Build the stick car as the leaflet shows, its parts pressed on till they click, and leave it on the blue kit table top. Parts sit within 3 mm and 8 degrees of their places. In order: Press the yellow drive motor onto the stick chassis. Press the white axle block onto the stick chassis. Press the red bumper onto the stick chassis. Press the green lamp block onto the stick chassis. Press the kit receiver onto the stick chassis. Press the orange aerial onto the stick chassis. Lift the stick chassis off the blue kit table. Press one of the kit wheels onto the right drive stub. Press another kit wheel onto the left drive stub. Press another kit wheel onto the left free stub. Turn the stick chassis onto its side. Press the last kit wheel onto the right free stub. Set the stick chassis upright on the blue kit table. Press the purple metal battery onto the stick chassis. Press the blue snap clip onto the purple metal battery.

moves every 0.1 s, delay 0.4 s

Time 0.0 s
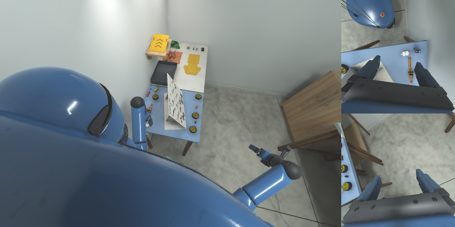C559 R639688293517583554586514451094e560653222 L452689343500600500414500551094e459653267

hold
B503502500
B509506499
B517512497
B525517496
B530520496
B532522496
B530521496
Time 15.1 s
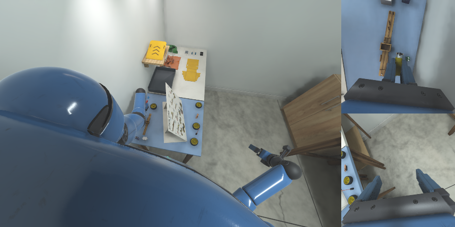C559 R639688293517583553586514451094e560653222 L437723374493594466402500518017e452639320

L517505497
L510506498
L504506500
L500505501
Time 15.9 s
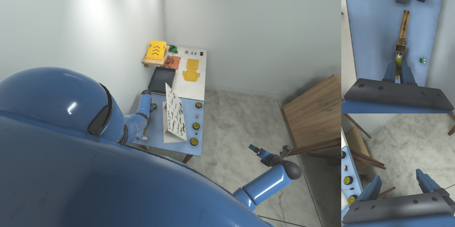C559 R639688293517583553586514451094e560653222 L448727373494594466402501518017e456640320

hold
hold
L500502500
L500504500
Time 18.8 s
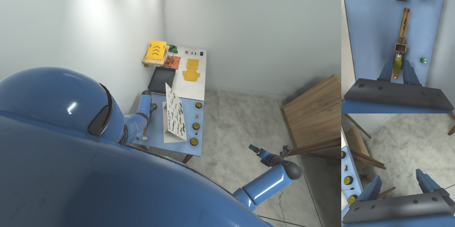C559 R638688293517583553586514451094e560653222 L448726373494594467402500518030e456641318

L500489500
L500493500
L500496500
hold
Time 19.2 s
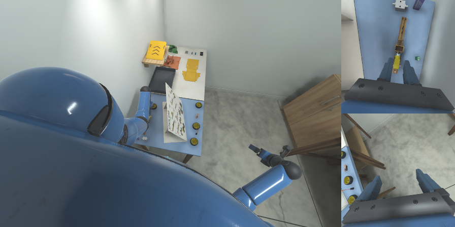C559 R638688293517583554586514451094e560653222 L448715373494594467402500518030e456643315

hold
hold
B499497502
B496488507
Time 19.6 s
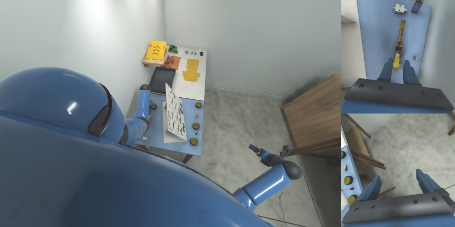C559 R638688293517583553586514451094e560653222 L448712373494594467402500518030e456643314

L500499499 B491477514
B488468520
B487465522
B488467520
B491475515
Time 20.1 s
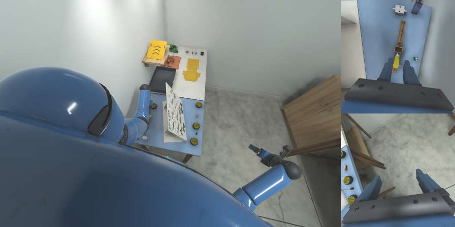C559 R639688292517583553586514451094e561653221 L448713373494594466402500518030e457643313

B496487509
hold
hold
hold
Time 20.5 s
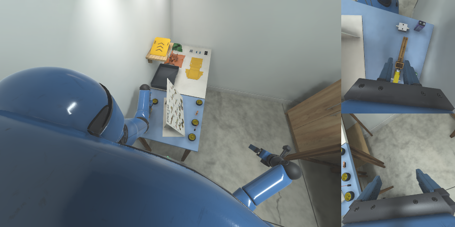C559 R638688293517583554586515451094e559653223 L447712374494594467402500518030e455643316

hold
hold
L502497497500500500500
hold
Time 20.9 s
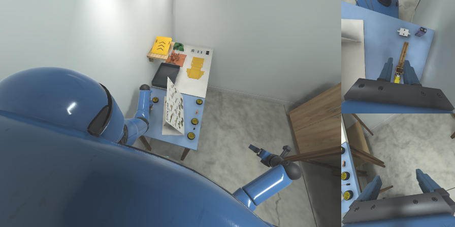C559 R638688292517583553586514451094e560653221 L448712373494594467402500518030e456643314

hold
hold
L499501500500499500518
L500501495503494502500
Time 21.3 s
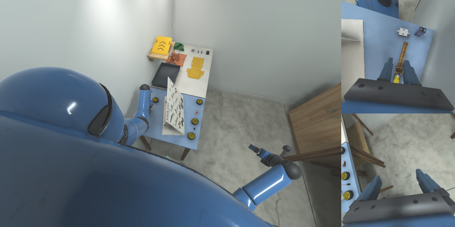C559 R638688293517583554586514451094e560653223 L447712374494594467402500518030e456643315

L500501490507487504500
L498503485510478507500
L497506482513471509500
L496507480515467510500
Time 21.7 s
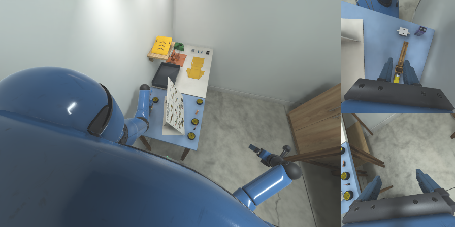C559 R639688292517583553586514451094e561653221 L448712373494594466402500517030e457643314

L495507478516465511500
L494507477516464511500
L494507477517464511500
L495506477517464511500
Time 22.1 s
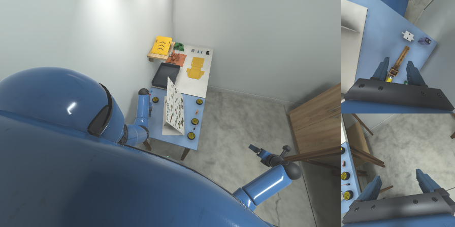C559 R638688293517583554586514451094e560653222 L447714368493597479402490485048e456649301

L494505477516465511500
L494505480514470509500
L495504483511476507500
L497503488508483505500
